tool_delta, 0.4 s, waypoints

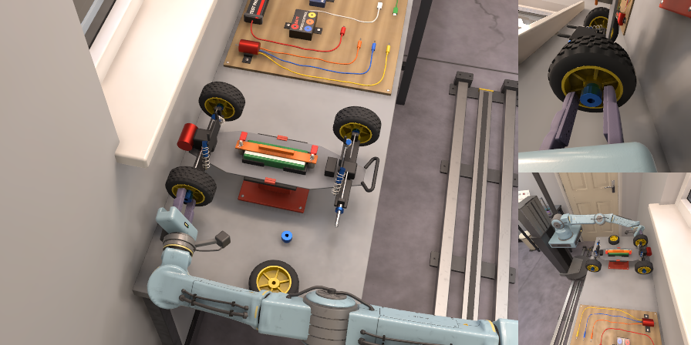R -170 1188 712, 15 0 99, 37 93 -6, 33. Base. Camera 1301, -1 83 55, 100 2 0

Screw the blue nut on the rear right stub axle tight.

R511495500497504411499 B500500500
